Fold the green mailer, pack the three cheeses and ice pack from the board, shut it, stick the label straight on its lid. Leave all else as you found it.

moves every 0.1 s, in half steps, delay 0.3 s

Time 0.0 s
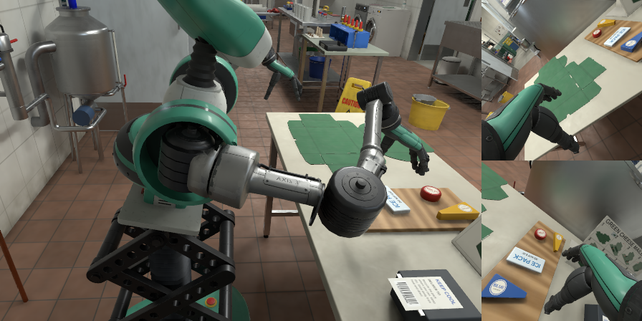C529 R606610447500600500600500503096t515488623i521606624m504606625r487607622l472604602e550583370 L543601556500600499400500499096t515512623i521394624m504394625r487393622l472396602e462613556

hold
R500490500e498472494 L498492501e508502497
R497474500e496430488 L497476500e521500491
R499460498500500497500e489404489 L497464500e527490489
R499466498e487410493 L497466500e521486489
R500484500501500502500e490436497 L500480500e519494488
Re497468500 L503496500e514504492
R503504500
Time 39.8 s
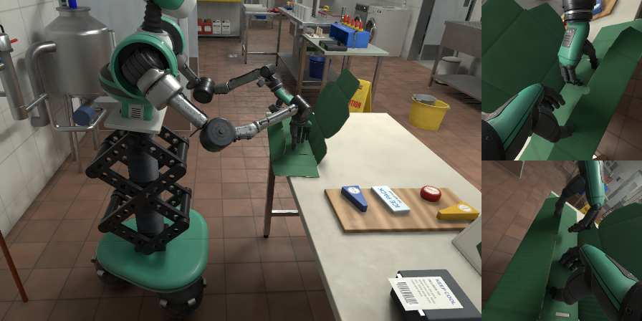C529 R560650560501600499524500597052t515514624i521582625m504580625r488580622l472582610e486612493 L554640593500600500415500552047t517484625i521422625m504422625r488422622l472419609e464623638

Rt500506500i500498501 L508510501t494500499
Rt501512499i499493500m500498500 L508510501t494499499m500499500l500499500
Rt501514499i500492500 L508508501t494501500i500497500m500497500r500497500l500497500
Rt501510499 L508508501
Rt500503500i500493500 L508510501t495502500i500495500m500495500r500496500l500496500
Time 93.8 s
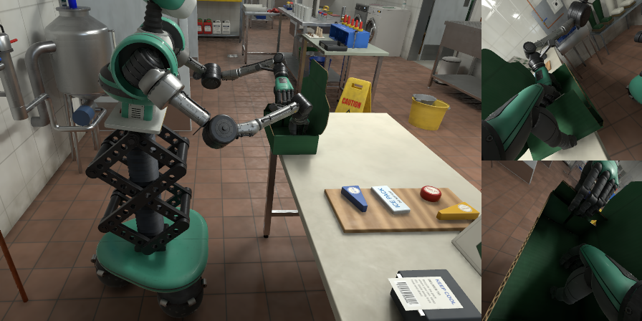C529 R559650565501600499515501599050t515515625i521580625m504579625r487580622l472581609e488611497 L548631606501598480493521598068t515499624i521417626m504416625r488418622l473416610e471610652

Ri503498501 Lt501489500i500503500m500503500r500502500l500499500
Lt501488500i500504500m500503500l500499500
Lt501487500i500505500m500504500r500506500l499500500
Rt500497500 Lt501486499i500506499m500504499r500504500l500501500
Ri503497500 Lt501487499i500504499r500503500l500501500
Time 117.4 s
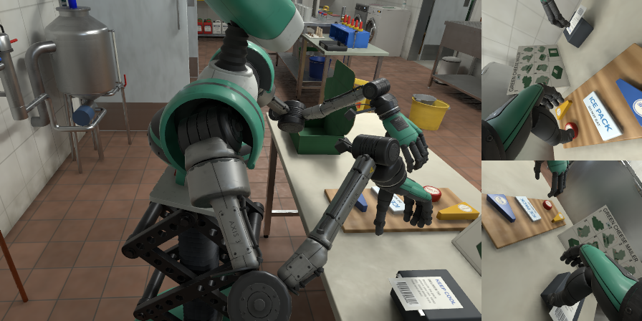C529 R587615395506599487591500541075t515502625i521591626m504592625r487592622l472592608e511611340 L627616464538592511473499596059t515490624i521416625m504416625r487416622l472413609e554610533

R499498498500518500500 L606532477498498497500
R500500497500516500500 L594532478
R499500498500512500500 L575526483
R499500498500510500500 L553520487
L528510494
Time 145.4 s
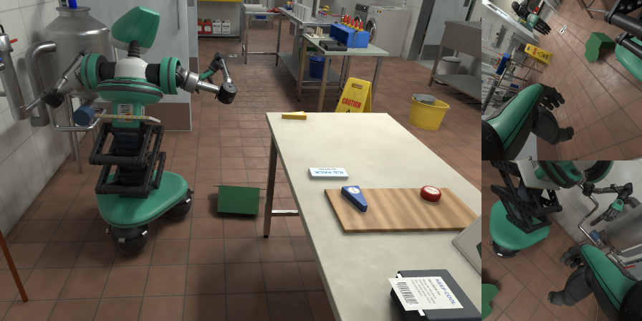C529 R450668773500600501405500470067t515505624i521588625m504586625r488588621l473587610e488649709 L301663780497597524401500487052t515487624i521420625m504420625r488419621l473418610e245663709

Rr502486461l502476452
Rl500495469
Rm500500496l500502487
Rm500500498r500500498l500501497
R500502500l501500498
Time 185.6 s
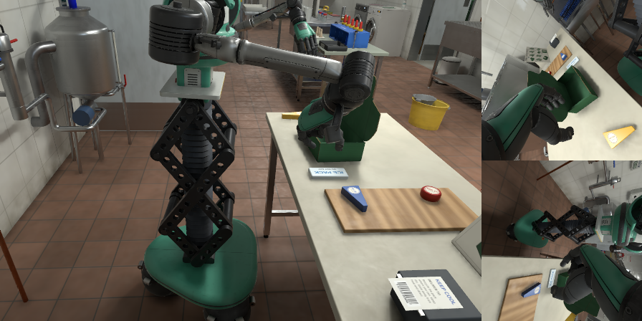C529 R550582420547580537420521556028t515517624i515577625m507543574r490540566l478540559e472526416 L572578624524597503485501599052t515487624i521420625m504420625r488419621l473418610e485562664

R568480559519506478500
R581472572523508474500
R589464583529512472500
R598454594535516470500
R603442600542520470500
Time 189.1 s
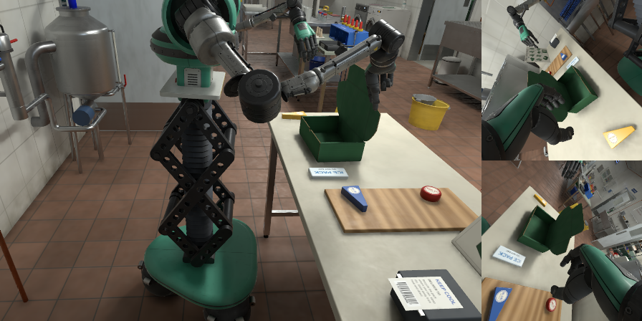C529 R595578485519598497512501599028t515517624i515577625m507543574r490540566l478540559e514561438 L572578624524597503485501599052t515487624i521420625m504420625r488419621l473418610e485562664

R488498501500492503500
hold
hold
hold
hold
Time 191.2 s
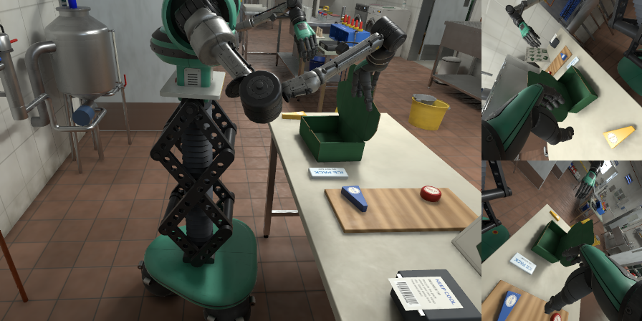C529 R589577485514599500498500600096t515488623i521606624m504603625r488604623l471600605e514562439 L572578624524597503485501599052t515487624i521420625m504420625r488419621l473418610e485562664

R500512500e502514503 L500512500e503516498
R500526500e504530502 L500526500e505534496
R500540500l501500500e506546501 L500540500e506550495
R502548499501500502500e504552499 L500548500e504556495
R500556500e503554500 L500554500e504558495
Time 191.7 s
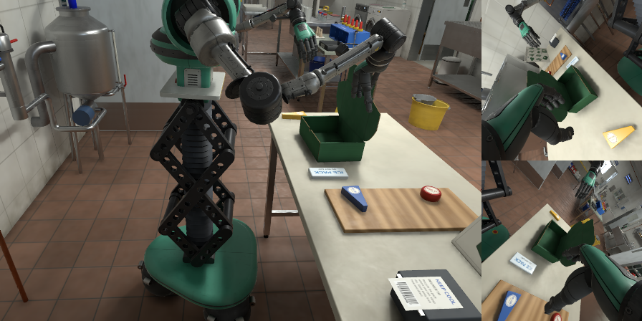C529 R589580485514599500498500600096t515488623i521606624m504606625r487607622l471605602e515565439 L571581624524597503485501599052t515487624i521420625m504420625r488419621l473418610e485565663

R500554500e502552499 L500552500501500502500e504556495
R500546500e503548498 L500546500e505552496
R500540500e505546496 L500540500e505548496
R500540500e505546496 L500542500e503548498
R500542500e505548496 L500542500e503550498
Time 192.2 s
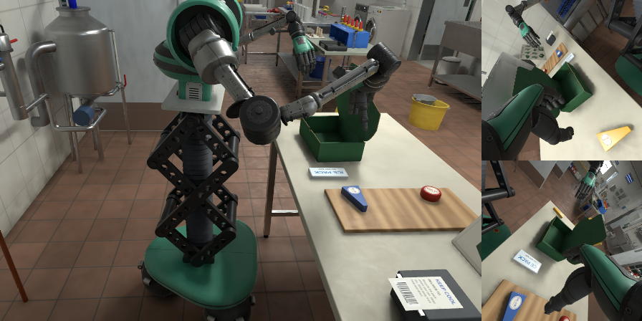C529 R590594485513599501498500600096t515488623i521606624m504606625r487607622l472604602e515578439 L572595624524597503485500599052t515487624i521420625m504420625r488419621l473418610e486580662

R500542500e506548498 L500542500e503552498
R500540500e506548498 L500538500e505550496
R500538500e505544496 L500540500e503548498
R498538501e505544494 L500540500e503548498
R497540500e505546494 L500540500e505552496
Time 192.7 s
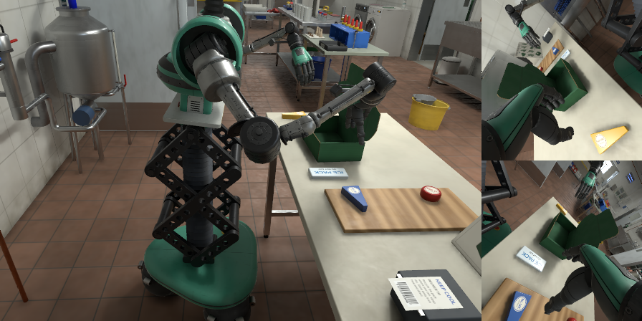C529 R590605485513599501498500600096t515488623i521606624m504606625r487607622l472604602e516591438 L572606624524597503485500599052t515487624i521420625m504420625r488419621l473418610e486593661

R499536498e506546495 L500536500e506554495
R500528500e511542494 L500528500e508550497
R500512500e509528495 L499514498499500498500e507534500
R498502501499500498500 L498502501e504516499
L498496501
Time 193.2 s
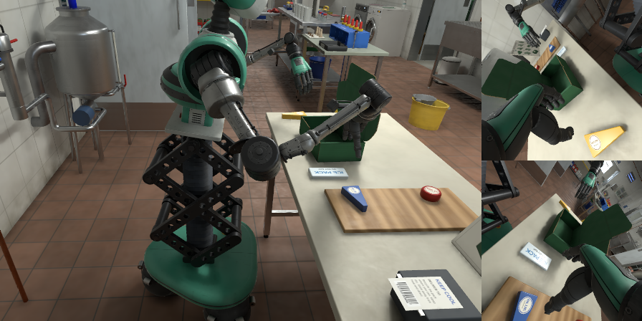C529 R590614485514599501498500600096t515488623i521606624m504606625r487607622l472604602e517603436 L572615624524597503485500599052t515487624i521420625m504420625r488419621l473418610e488606660

R497500500
hold
hold
R493522520501498502500t500509501i500495501m500495500r500495500l500497502 L506522528501500504500t500504500i500496500m500495500r500496500l500495500
R485540542501496502500i500490501m500489500r500489500l500492504 L511540557500500510500
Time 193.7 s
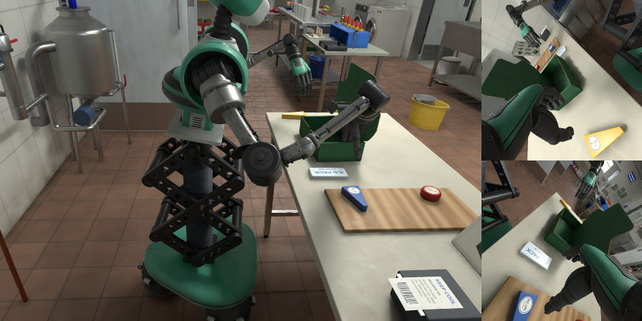C529 R589614485514599500498500600096t515488623i521606624m504606625r487607622l472604602e518604436 L571615624525597503485501599052t515487624i521420625m504420625r488419621l473418610e488608660

R480554559500494500500t500508501i500487501m500488500r500488500l500492504 L514552577500500513500
R478554560500494500500t500506500i500495500m500495500r500495500l500493503 L515552579500500513500m500499500
R481548550t500502500r500496500l500496502 L514544567500500510500
R487536538500496500500t501513501i500495501m500497500 L511532550500500507500
R493520520t500502500i500498500m500497500r500498500 L505518526
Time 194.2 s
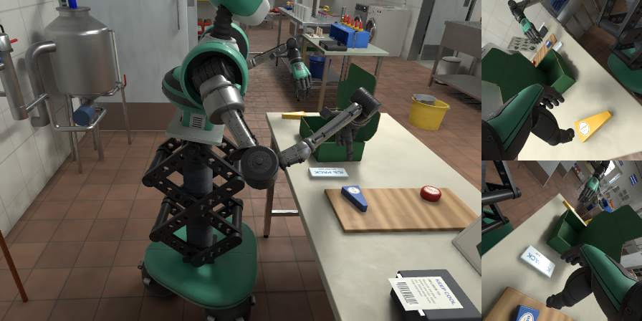C529 R586624496514599501494500600081t515498624i521593625m504594625r488595622l472596606e516609438 L574625638517599502485500599060t515490624i521416625m504415625r488416621l473413610e489607661

Rt500510500i500495500r500499500
Rt500496499i500501499
Rt500496500i500501500 L499500498
R497504502 L499506498
R491526517501502502500 L495528486
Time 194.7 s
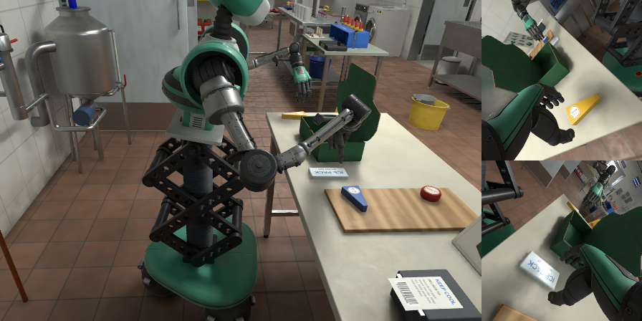C529 R584629501514599501493500600069t515507624i521590625m504592625r488593622l472594608e515611440 L575630644514599502486500599060t515491624i521416625m504416625r488416621l473413610e490605662

R486550534500504500500 L493552475500502500500
R485564537500506500500 L492566473
R488566527 L494566479500502500500
R491562515 L497560490
R496554505t500502500i500498500m500497500r500497500l500499501 L499550498t500496500i500503500m500503500r500503500l500501500
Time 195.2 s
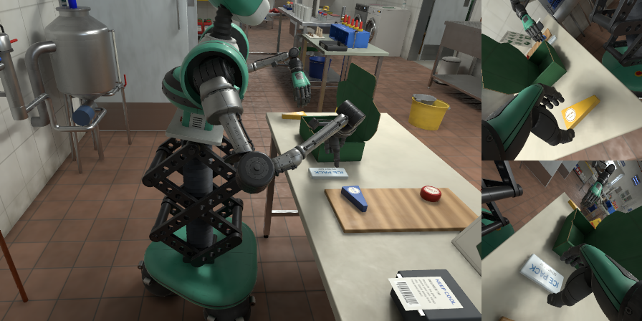C529 R581637506513599501495500600076t515501625i521592626m504592625r488593622l472594608e512615441 L574639640513599502486499599060t515491624i521416625m504416625r488415621l473413610e487609659

R500538500t500507500i500493500m500492500r500492500l500493502 L498536501t500491500i500508500m500508500r500508500l500507500
R500526500t500511500i500489500m500488500r500488500l500489502 L500524500t500487500i500512500m500512500r500512500l500510499
R500512500t500511500i500489500m500488500r500488500l500489500 L500512500t500489500i500512500m500512500r500512500l500509499
Rt500497500i500489500m500488500r500488500 Lt500490500i500512500m500512500r500512500l500510500
Ri500492500m500501500l500497498 Lt500499500i499500500m500499500r500501500l500505500
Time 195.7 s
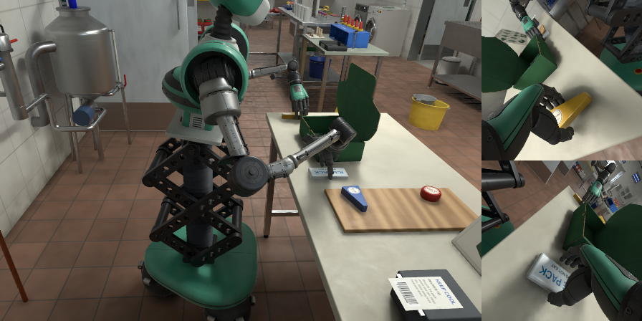C529 R580650508513599501496500600063t515507625i521585626m504585625r488585622l473584611e508618443 L573650639513599503487499599044t515483624i521423626m504423625r488423621l473420610e486612657

Rt500506500i500500499m500501500r500499500 Lt500493498i500499499m500498499r500502500
Rt500515499i500501499m500501499r500501500 Lt500487497i500500499m500498499r501502499
Rt501520498i500500499m500497499 Li500502499m500501499r501502499
Rt500515499r500499500 Lt499487498i500506499m500504499l500502500
Rt499514499i500492500m500495500l500497500
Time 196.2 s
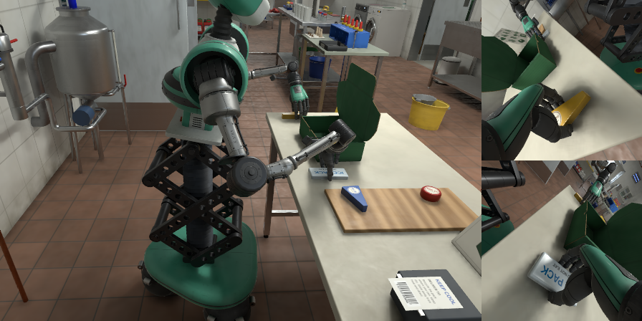C529 R580650508513599501496500600055t515509625i521579625m504579625r487578622l473578609e508618443 L573651639514599503487499599038t516480624i521428625m504426625r487426622l473428609e486612657

Lr500502500l500502500
Rm500494499
R500496500 L500498500
R500480500 L500478500
R500456500 L500452497
R500430500 L503426490
R503412500 L503412478
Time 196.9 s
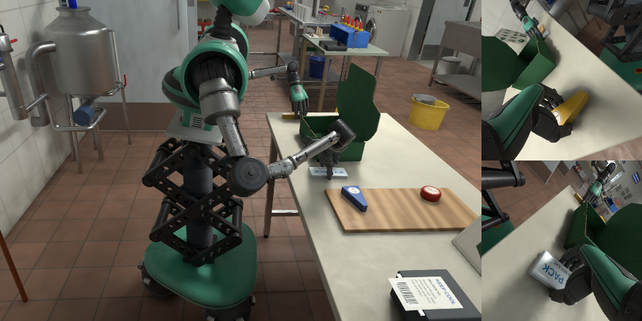C529 R580650508513599501496500600053t516511625i521579626m504579625r487579622l473575609e509618442 L573651639513599503487499599037t516479624i521428625m504426625r487425622l473430609e486612657

R506406501 L508408458
R507410502 L512418440
R508438514 L518446428
R510470530 L518472418
R513488556500496500500 L522486407
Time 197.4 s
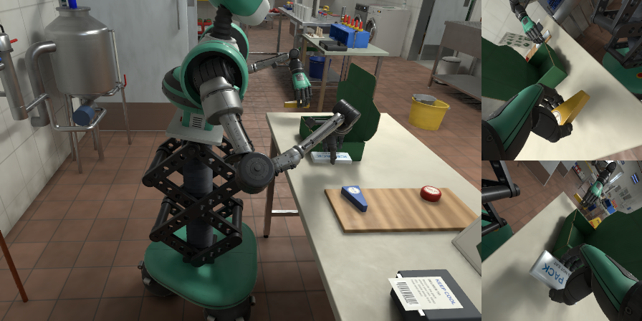C529 R581630508514599501496500600054t516511625i521579626m504579625r487579622l473575609e516612442 L575630633514599503487499599037t516479624i521428625m504426625r487425622l473430609e491607660

R514488577500494500500 L525490395
R515490595500494500500 L527492388499502498500
R514492603500494500500t498514498m500496499r501498499 L529494387t498488498r500503499
R513492601502494499500 L527494394
R510492595502496499500 L524494403
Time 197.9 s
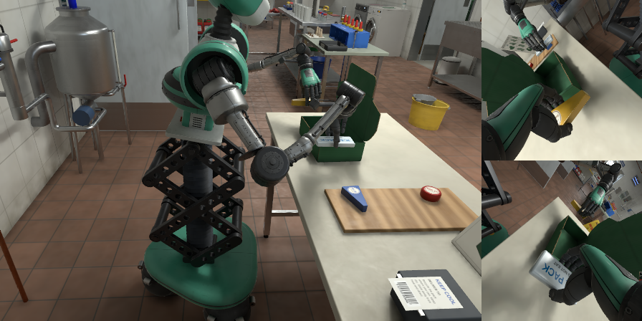C529 R584623521513599501493500600053t516511625i521579626m504579625r487579622l473575609e528612452 L581624609513599503487499599037t516479624i521428625m504426625r487425622l473430609e504606659

R509494577502496499500 L518494425
R504496555 L514496446
R502498529 L508498471
L501500489
Rt501515499r500499500
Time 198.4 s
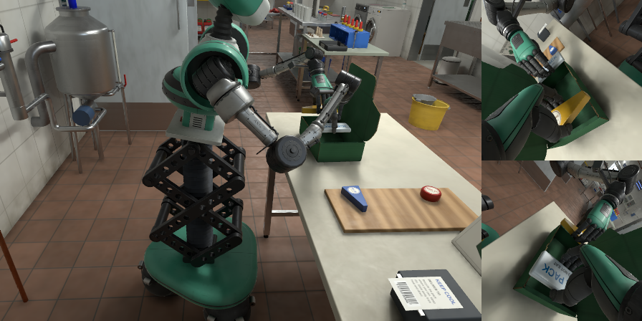C529 R588622544513599501489500599054t514511624i521579626m504579625r488579622l473575609e538611467 L587623586513599503488498599037t515480624i521428625m504426625r487425622l473430609e519610649

L498498501499502498500
L500498500
hold
hold
hold
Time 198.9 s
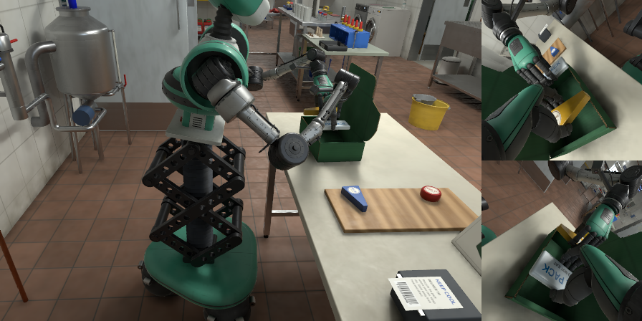C529 R588622547513599502489500599054t515511624i521579626m504579625r488579622l473575609e538611468 L587623583514599502489499599037t515480624i521428625m504426625r487425622l473430609e519610649

R526520505 L530518490
R551544511 L557538482
R545566509 L549560485
R520576503 L525570493
R500578500 L503578498
R497574500 L497576500499500498500
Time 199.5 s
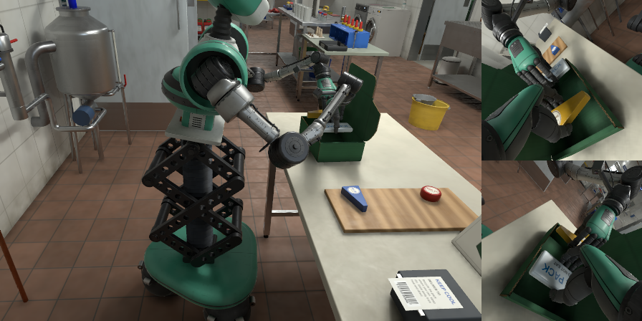C529 R595629548513599502489500599054t515511624i521579626m504579625r488579622l473575609e539612471 L596630581513599502489499599037t515480624i521428625m504426625r487425622l473430609e523612644

R497562500 L497566500
R500548500 L500550500
R500530500 L502530499e491514492
R500518500t501511499i500495499 L500520500t500491499i500503500m500503500r500502500
R500508500t500504500i500498500m500499500r500499500 Lt500497500i500501500m500501500r500501500
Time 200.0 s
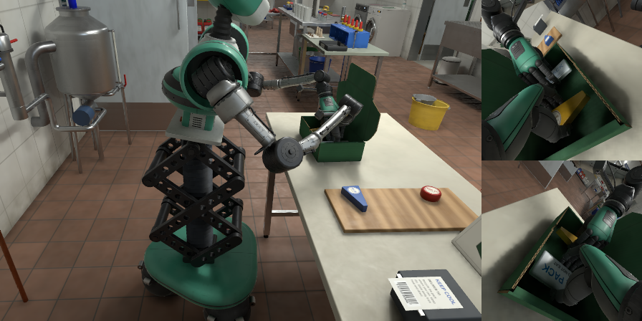C529 R595646548513599502489500599054t515511624i521579626m504579625r488579622l473575609e534617470 L596647580514599502489499599037t515480624i521428625m504426625r487425622l473430609e518617643

Rt500499500i500501500m500501500r500501500l500501500 Lt500501500i500499500m500499500r500499500l500499500
Rt500499500i500501500m500502500r500502500l500502500 L498506501t500501500i500498500m500498500r500499500l500498500
Rt500499500i500502500m500502500r500503500l500503500 Lt500502500i500497500m500498500r500498500l500497500
Rt500498500i500503500m500503500r500503500l500503500 Lt500502500i500496500m500497500r500497500l500497500
Rt500495500i500507500m500506500r500506500l500506500 Lt500505500i500492501m500495500r500495500l500493500
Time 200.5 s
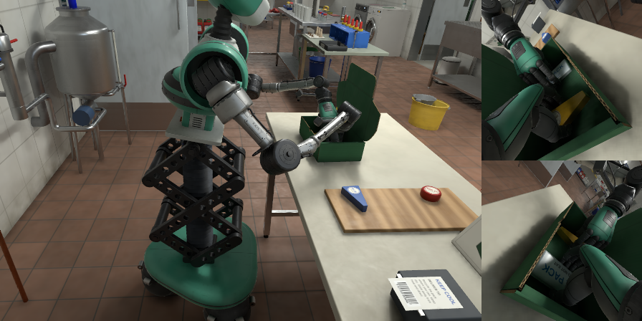C529 R595650548513599502489499599057t515509624i521580626m504581625r488581622l473576609e533618471 L596650580514599502489500599040t515482625i521428625m504425625r487424622l473429609e518618642

Rt500497500i500507500m500505500l500509500 Li500490501m500496500r500497500l500490500
R500500500t500499500i500506500 Li501489501l500493500
Rt500501500 Li501489501l500496500
Rl500502500 Li501489501
Rt500501500i500499500l500502500
Ri500498500 Li501491500
